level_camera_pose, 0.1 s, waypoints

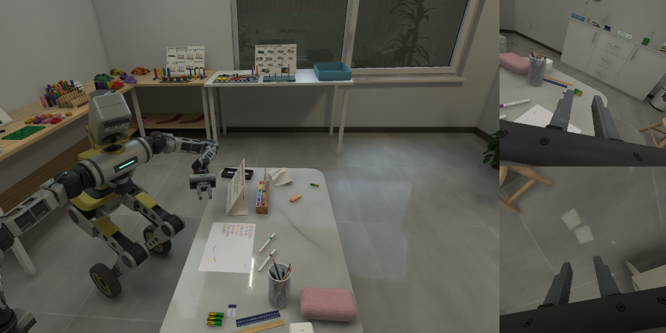R -639 795 426, 0 100 0, 28 0 96, 33. L -206 669 966, 23 16 -96, -96 -10 -25, 28. Base. Camera 919, -2 49 87, 100 4 0
R340699356500600500528500596033 L448667491523516404404490475028 B500500500

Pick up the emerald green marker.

B500500562
